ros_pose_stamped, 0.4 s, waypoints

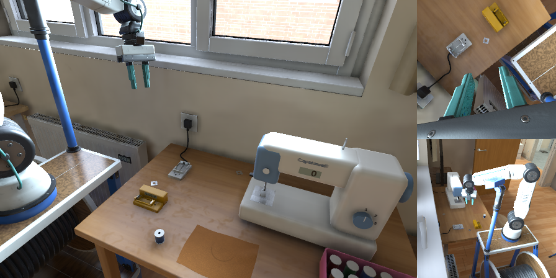R 413 330 371, 18 -16 -97, -43 -90 7, 36. Camera 916 -306 611, -32 81 -49, 92 39 4
pose: {position: {x: 0.4128, y: 0.3296, z: 0.3711}, orientation: {x: 0.969, y: -0.217, z: 0.105, w: 0.059}}
gripper: {position: 0.0360}

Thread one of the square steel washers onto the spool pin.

pose: {position: {x: 0.4550, y: 0.3097, z: 0.2285}, orientation: {x: 0.924, y: -0.334, z: 0.164, w: 0.088}}
